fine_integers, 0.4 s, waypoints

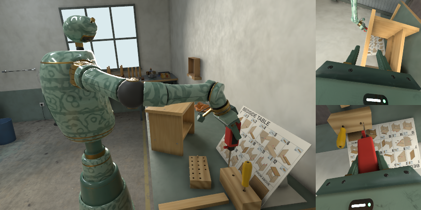R 560 -556 1085, 47 -8 -88, 18 98 0, 42. L 396 86 1090, 18 -98 0, 0 0 -100, 50. Base. Camera 73 -1051 1443, 31 89 -32, 93 -35 -7
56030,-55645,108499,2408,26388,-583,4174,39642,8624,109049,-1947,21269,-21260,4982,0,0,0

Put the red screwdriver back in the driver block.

56579,-57350,107390,3405,26082,-1020,3126,39603,8659,109055,-1909,21282,-21276,4982,10,7,7
